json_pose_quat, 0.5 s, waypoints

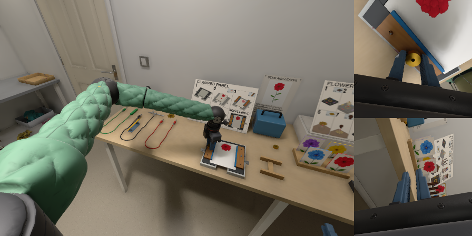R 557 -366 26, 100 6 -1, 1 0 100, 12. L 756 122 52, 0 0 -100, -77 -63 0, 27. Base. Head 25 35. Camera 138 36 666, 74 35 -58, 42 -91 0
{"right": {"position": [0.557, -0.366, 0.026], "rotation": [0.484, 0.487, 0.515, 0.513], "gripper": 0.012}, "left": {"position": [0.756, 0.122, 0.052], "rotation": [0.001, 0.904, -0.428, -0.001], "gripper": 0.027}, "base": [0.000, 0.000, 0.000], "head": [0.437, 0.612]}

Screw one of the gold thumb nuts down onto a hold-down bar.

{"right": {"rotation": [0.484, 0.486, 0.516, 0.513]}, "left": {"rotation": [0.001, 0.981, -0.195, -0.001], "gripper": 0.042}}
